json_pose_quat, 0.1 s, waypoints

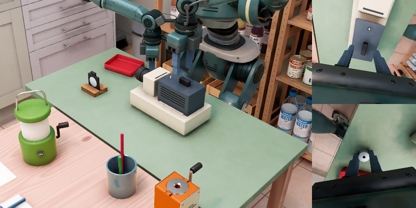R 286 -66 21, 0 0 -100, 71 70 0, 25. L 422 188 195, 1 -1 -100, -100 1 -1, 50. Base. Camera 1338 912 854, -61 -55 -56, -68 73 3
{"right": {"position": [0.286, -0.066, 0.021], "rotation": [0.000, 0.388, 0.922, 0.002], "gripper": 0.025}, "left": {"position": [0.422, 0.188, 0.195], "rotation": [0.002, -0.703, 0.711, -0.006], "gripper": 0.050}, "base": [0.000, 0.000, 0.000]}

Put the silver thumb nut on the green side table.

{"right": {"position": [0.287, -0.066, 0.015], "rotation": [-0.001, 0.391, 0.920, 0.004], "gripper": 0.038}, "left": {"rotation": [0.001, -0.698, 0.716, -0.003]}, "base": [0.001, 0.000, 0.000]}
